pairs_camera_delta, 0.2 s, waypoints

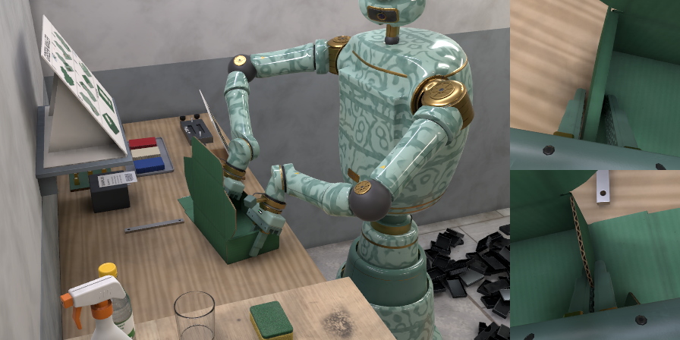R -122 125 1721, -43 88 18, -48 -39 79, 2. L -10 211 1549, -41 90 18, -45 -37 81, 24. Base. Camera 917, -2 -89 -46

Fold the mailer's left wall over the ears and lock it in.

R: position x=+0 y=+6 z=+3 rotation rx=+0.0 ry=+0.4 rz=-1.1 grip=-2 | L: position x=-2 y=+10 z=+2 rotation rx=-0.3 ry=-0.7 rz=+0.6 | base forward=+0 left=+0 turn_left=+0.0
